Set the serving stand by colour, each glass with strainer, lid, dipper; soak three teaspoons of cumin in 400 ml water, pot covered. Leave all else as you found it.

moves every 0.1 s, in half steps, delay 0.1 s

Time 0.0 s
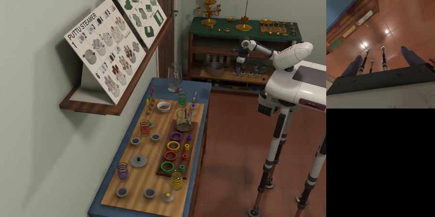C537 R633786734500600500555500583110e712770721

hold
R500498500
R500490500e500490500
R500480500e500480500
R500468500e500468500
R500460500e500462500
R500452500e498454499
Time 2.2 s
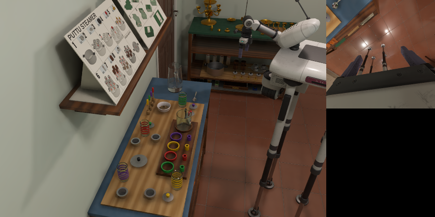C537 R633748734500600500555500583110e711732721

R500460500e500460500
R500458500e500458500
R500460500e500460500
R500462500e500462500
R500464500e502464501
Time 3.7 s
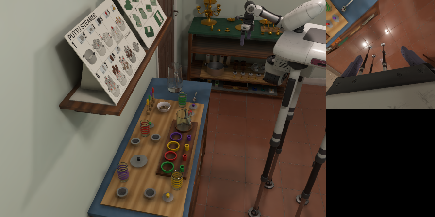C537 R633726734500600500555500583110e712710721

R470528468501496503500e501488494
R453540447503496503500e489492504
R441546435502496505500e477498514
R434546426502494505500e466492518
R431542422502494505500e451496527
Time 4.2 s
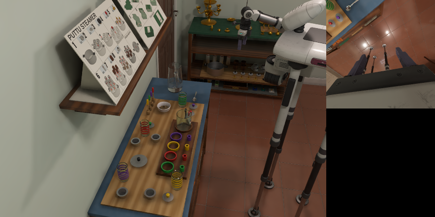C537 R625733725498600502553499585078e710708721

R428532419502492505500e441494531
R426528418503492508500e424504539
R426520418503492508500e414502539
R426516418503492508500
R426512418501492507500e401486523
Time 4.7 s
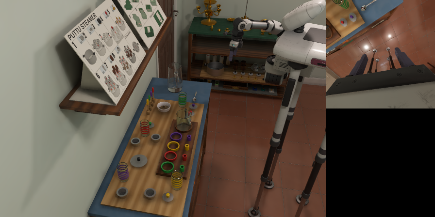C537 R606742704493600505547499588078e693707730

R430510420502492505500e393494521
R441506435502494505500e400508520
R457504453500496504500e420514514
R478502475e455514509
R493500491e483506504
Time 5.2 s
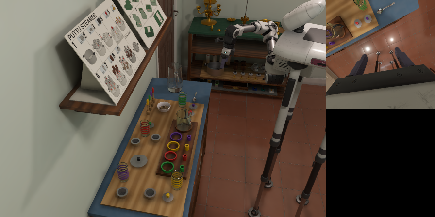C537 R590744687488599506542500591078e669707734

Re497502501
hold
hold
B502503502
B505508506
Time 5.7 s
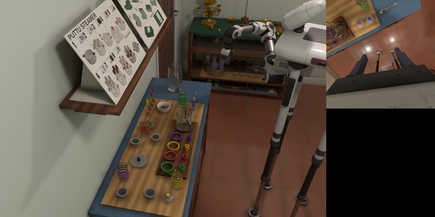C537 R589744685488599506542500591078e666707735

B509514510
B513519514
B517524518
B521529521
B523534524
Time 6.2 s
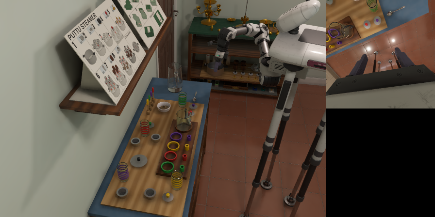C537 R576744676487599505538500593078e654707730

B525538527
B527541530
B529544532
B530546533
B531546533
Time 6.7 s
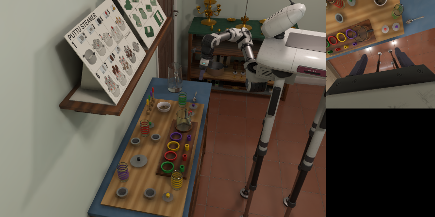C537 R549744651487599504528500596078e622707713

B531546533
B530546533
B529545532
B528542531
B526539529
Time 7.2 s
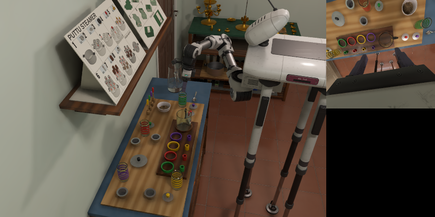C537 R519744616487599502516500599078e580707685

B524536526
B521532523
B518527520
B515522516
B512517512
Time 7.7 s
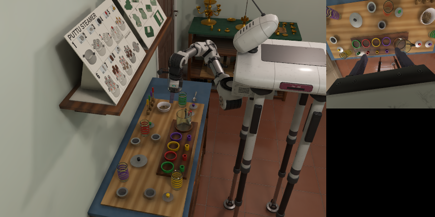C537 R503744593486599501508500600078e558707667

B508511508
hold
hold
hold
hold
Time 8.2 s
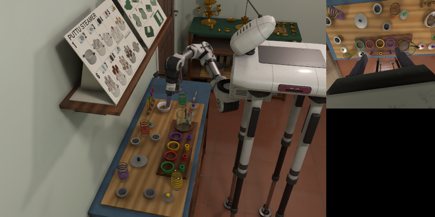C537 R500744590486599501507500600078e555707663

hold
hold
hold
R499524502
R497552503500498500500
